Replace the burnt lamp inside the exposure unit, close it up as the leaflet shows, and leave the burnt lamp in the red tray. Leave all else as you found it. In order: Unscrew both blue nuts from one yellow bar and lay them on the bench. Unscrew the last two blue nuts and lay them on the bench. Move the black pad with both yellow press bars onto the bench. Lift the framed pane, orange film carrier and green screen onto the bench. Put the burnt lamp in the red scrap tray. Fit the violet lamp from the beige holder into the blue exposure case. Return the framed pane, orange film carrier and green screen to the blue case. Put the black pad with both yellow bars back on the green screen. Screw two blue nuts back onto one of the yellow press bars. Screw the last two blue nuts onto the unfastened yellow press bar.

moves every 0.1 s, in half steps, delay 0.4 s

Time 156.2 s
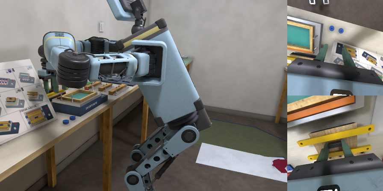C517 R380594550500600500467500406039e432535607 L413579497500600500468500405047e447539429

R573486486
R581496483e500482530 Le501500498
R583498484e501484523
R582500486e501490519
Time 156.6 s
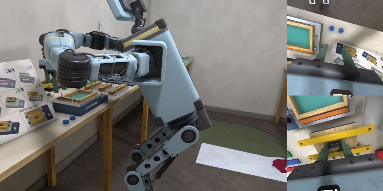C517 R385581549500600500467500406039e432528611 L413579497500600500468500405047e447539429

R578500484e502490510
R561504487e501494503
R543510491e501498503
R522514496
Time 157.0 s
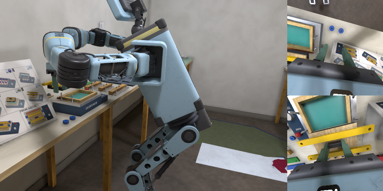C517 R403581545500600500467500406039e432525617 L413579497500600500468500405047e447539429

R507512499500498500500
R500506500
hold
hold
